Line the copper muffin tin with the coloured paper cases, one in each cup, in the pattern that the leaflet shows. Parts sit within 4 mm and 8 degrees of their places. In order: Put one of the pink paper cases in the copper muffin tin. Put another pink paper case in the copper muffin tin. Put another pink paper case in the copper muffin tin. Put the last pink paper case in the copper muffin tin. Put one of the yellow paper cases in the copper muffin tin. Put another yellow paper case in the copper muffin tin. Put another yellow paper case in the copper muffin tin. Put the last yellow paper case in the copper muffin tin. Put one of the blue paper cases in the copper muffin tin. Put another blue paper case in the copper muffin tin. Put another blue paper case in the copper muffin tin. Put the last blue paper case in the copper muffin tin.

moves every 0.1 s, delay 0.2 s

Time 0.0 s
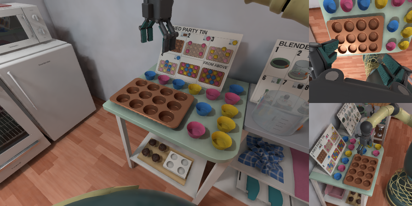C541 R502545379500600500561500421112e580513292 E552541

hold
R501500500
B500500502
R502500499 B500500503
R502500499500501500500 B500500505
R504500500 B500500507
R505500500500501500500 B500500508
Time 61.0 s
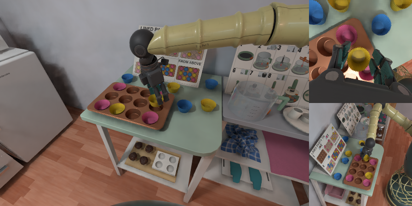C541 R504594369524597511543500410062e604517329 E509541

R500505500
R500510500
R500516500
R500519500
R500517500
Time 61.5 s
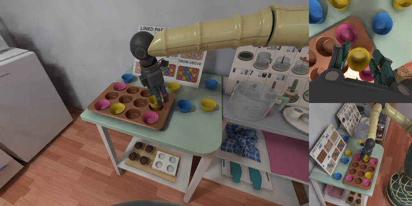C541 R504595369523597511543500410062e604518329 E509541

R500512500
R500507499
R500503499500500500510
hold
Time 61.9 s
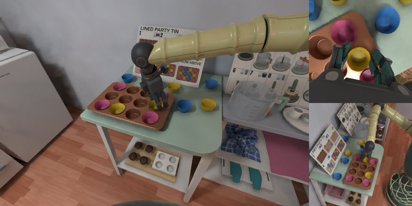C541 R504603369524597511543500410062e603521331 E509541

hold
hold
hold
hold
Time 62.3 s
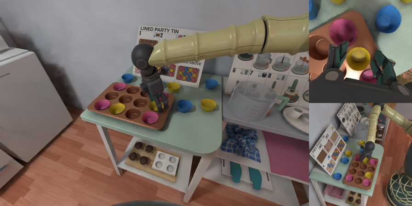C541 R504604369524597511543500410073e603521331 E509541

R499493500
R502486500500500500507
R513483501
R526485502e525499487
R539490503
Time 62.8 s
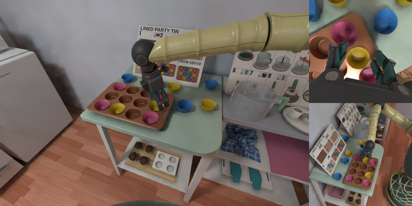C541 R505600369524597511543500410079e604520330 E509541

R548496503
R551498503
R551499504
R551500504e541511474
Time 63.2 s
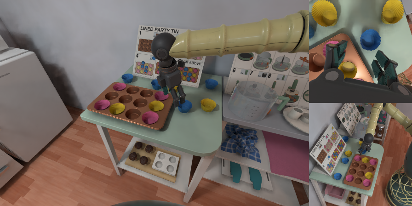C541 R523596370523597511543500410080e618520323 E509541

R551500503
R551500504
R549501504
R541503503
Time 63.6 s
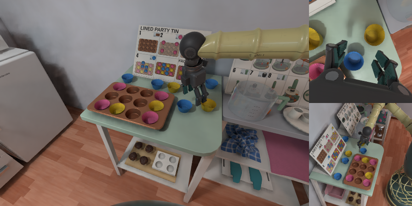C541 R546596372523597511543500410080e636524311 E509541

R532505502
R520505502e514510490
R511504501e508508495
R505503501
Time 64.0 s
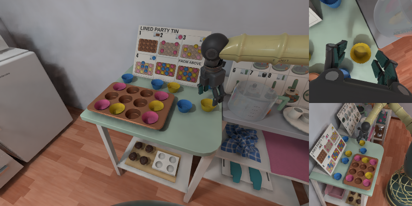C541 R563598373523597511543500410080e648528300 E509541

R501501500
R499500500
hold
hold
R499505500
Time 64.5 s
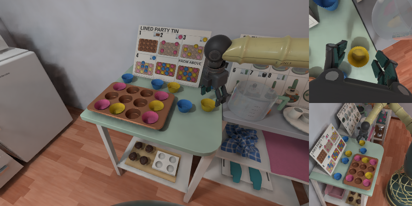C541 R566599373523597511543500410080e650530299 E509541

R499510499
R499513499
R500512500
R500508500
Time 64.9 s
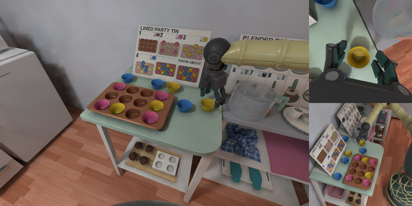C541 R565602373523597511543500410080e650531300 E509541

R500503500
hold
R500500500500500500483
hold
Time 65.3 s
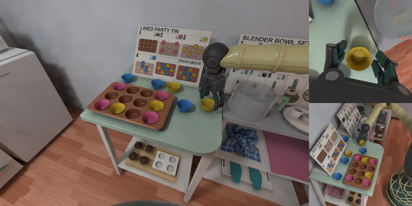C541 R565605373523597511543500410080e650532300 E509541

hold
hold
R499500500500500500494
hold
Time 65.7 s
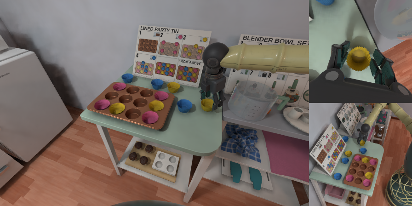C541 R566605373523597511543500410065e650533300 E509541

hold
hold
hold
hold
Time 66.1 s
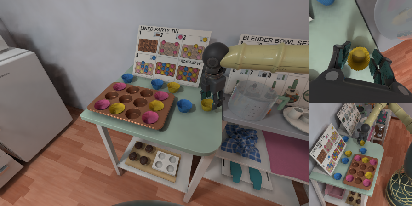C541 R565605373523597511543500410061e650532300 E509541

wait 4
R500494500
R499486500
R497476500
R491471502
R476474507
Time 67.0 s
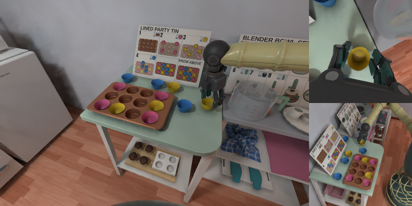C541 R565602373523597511543500410061e650531300 E509541

R461481511e473487524
R453490513
R452497514
R452500514
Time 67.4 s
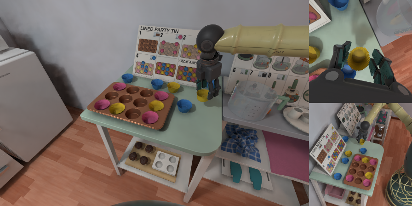C541 R555591376523597511543500410061e642525305 E509541

R451500513
R451500513e461497527
R452500513e461500526
R452500514
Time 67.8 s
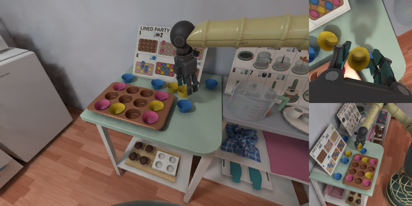C541 R534591382524597511543499410061e624521318 E509541

R452500514
R452501513
R454502512
R461503511
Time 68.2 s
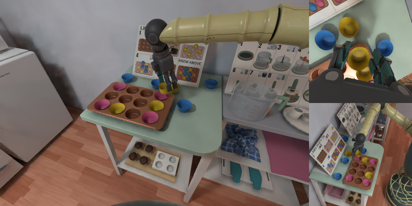C541 R515590388524597511543499410061e605520329 E509541

R470504509
R481505505
R489505503
R495503501
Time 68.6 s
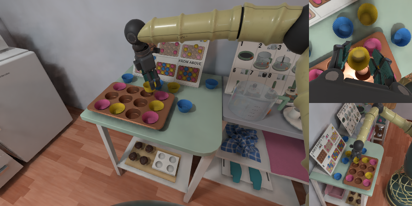C541 R495592393524597511543499410061e589520336 E509541

R498501500
R500500500
hold
hold
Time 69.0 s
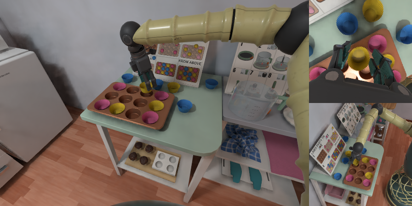C541 R492593394524597511543500410061e586521337 E509541

hold
R500505500
R500510500
R500516500
R500519500
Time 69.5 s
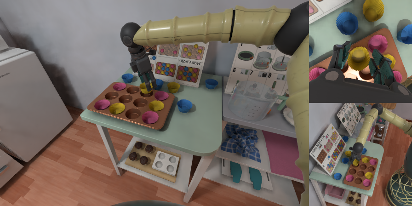C541 R492595394523597511543500410061e586521338 E509541

R500517500
R500512500
R500507500e503507503
R500503500500500501511
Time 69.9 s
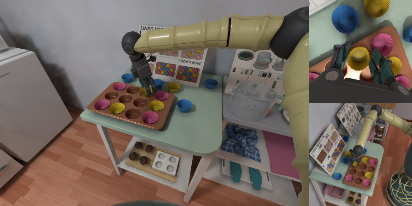C541 R492602394524597511543500410061e586525339 E509541

hold
R500500499500500500500
hold
hold
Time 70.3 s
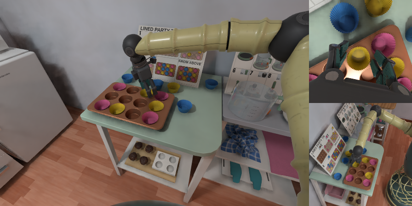C541 R492604394523597511543500410072e587527340 E509541

hold
R500493500
R502486501500500500508
R512483505
R525485511
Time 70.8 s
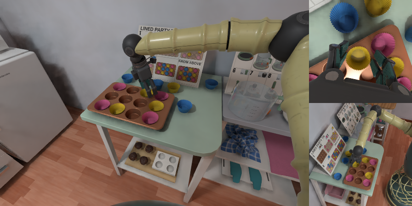C541 R492603394523597511543500410072e587526340 E509541

R537491517
R545496520
R548500520
R546502519
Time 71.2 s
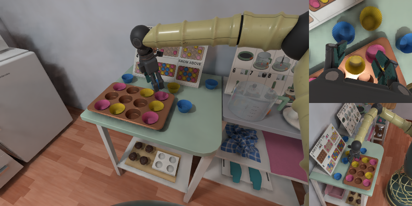C541 R502597399523597511543500410080e594525337 E509541

R538503517
R530504514
R520504509
R511504505
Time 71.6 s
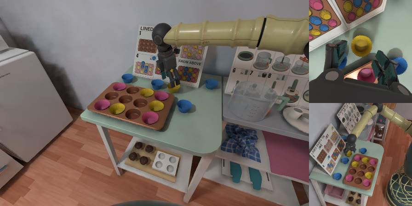C541 R522598407522597511543500410080e606527333 E509541

R505502502
hold
R500500500
hold
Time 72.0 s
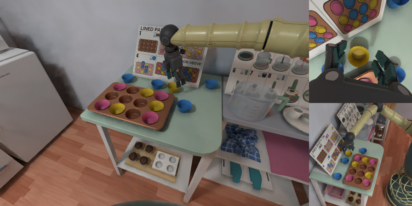C541 R528599410523597511543500410080e610528332 E509541

hold
hold
R500505500
R499510500
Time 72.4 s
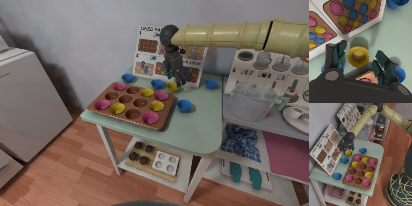C541 R528600410523597511543500410080e610528332 E509541

R499513500
R500512500
R500508500
hold
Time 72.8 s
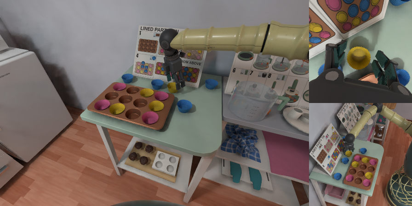C541 R528604410523597511543500410080e610530332 E509541

hold
R500500499500500500482
hold
R500500500
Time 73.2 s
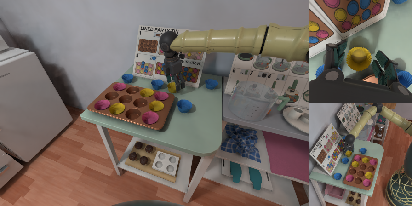C541 R528605410523597511543500410080e610531333 E509541

hold
hold
hold
hold
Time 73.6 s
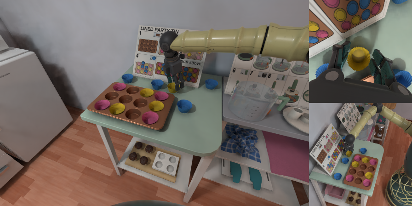C541 R528605410523597511543500410063e610531333 E509541

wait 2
R500494500
R499485500e500496498
R495474499e497491497
R489470497e492487498
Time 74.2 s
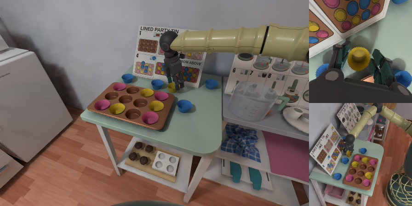C541 R528604410523597511543500410063e610530332 E509541

R472474493e481486503
R457483489e471488508
R449492487e465492511
R447497486e463495512
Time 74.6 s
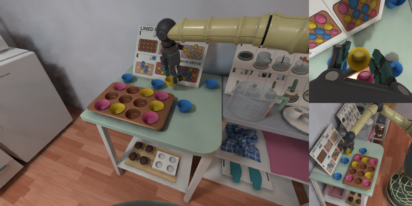C541 R525594409523597511543500410063e606525332 E509541

R448500486
R448500486
R447500486
R447500487
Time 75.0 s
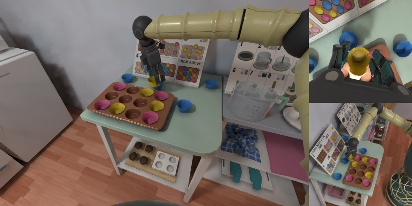C541 R502591403523597511543500410063e590522337 E509541

R448500487
R448500486
R448501486501500500500
R450502487
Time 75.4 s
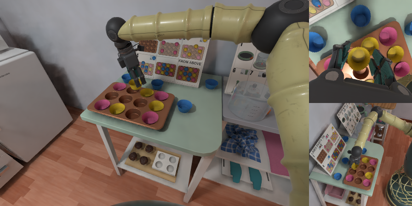C541 R476591396523597511543500410063e571521341 E509541

R458503489
R468505491
R479506494
R488505497
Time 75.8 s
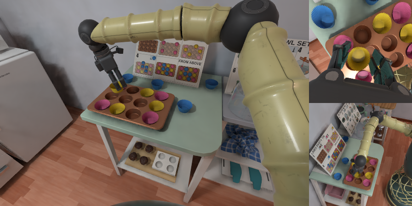C541 R455591391524596511543500410063e552521342 E509541

R495503499
R498502499
hold
hold
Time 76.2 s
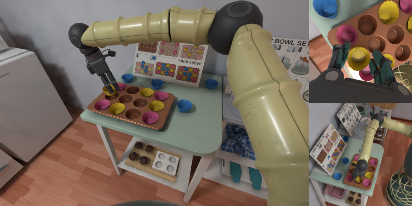C541 R448594389524596512543500410063e547523342 E509541

hold
R501504500
R501510500
R500516500
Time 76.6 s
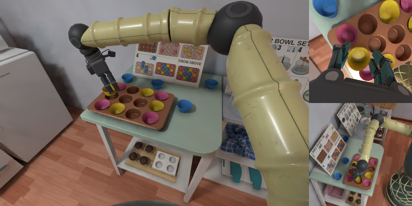C541 R448594389523597512543500410063e546523342 E509541

R500519500
R500517500
R500512500
R500507500
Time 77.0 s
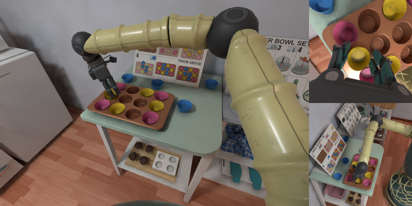C541 R448601389524597511543500410063e547526344 E509541

R500503500500500500509
R500501500
hold
hold
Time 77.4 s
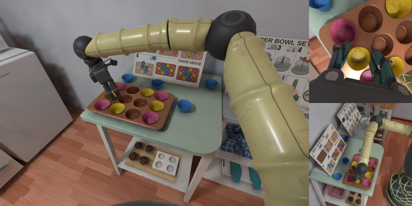C541 R448604389523597511543500410069e546527344 E509541

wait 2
R500493500
R500487502500500500508
R503483511
R507484522
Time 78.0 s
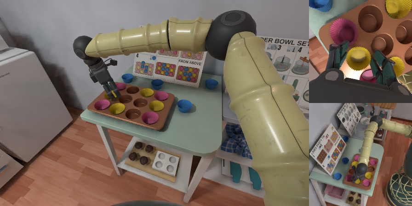C541 R448603389523597511543500410072e546527344 E509541

R511490535
R513495543
R513499547
R514500547
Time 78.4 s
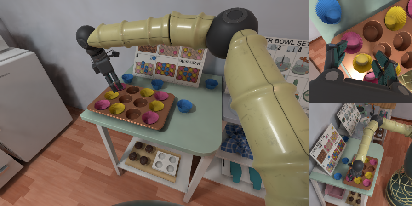C541 R451597399523597511543500410080e546527344 E509541

R514501547
R513502545
R511504538
R508506530
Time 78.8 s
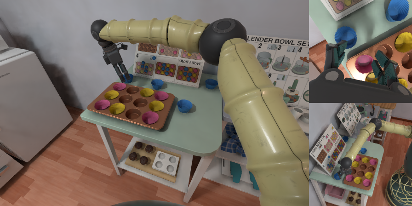C541 R457596417523597510543499410080e543533346 E509541

R505505519
R503505511
R501503505
hold
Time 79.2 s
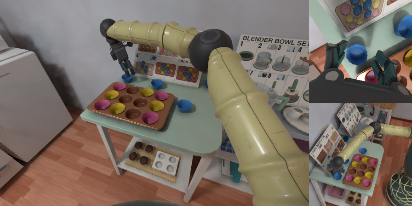C541 R461598433523597510543499410080e538539347 E509541

hold
hold
R500500500
hold
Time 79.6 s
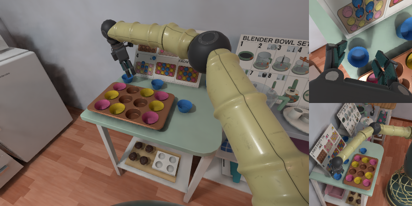C541 R462599434523597511543500410080e537539348 E509541

R500501500
R500505500
R499510500
R499512500
R500511499
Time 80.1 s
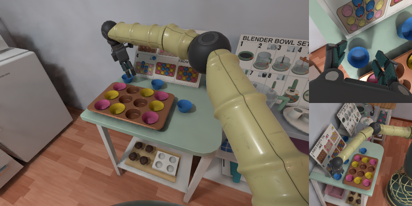C541 R462601434523597511543500410080e537540348 E509541

R501508499
hold
R500501500
R499500500500500500482
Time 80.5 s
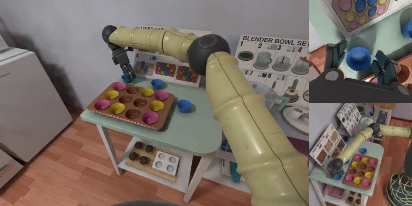C541 R462605434524597511543500410080e538542348 E509541

hold
hold
hold
hold
